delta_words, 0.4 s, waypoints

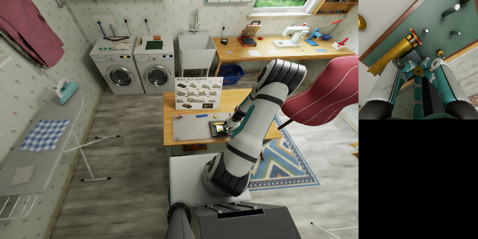R 409 870 462, 0 100 0, 5 0 -100, 21, tips 0 -18 147, 17 -6 147, 11 15 146, -11 15 147, -17 -6 147. Base. Camera 941, 1 84 54, 100 -1 0

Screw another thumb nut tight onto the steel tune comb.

R up 1 away 1 cw 19 open 4t500497500i503500500m502503500r498502500l497499500 B500500500
